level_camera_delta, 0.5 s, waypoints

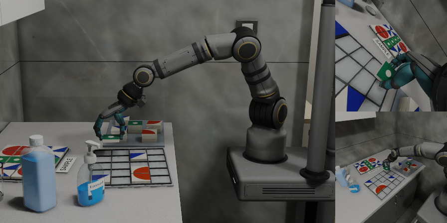R -171 507 1486, 1 100 0, -100 1 -7, 46, tips 13 9 104, 18 68 105, 4 68 105. Base. Camera 1490, 0 27 96, 100 -1 0

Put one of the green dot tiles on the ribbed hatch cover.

R480538416500498501485t500511499i500493499m500495499 B500500500
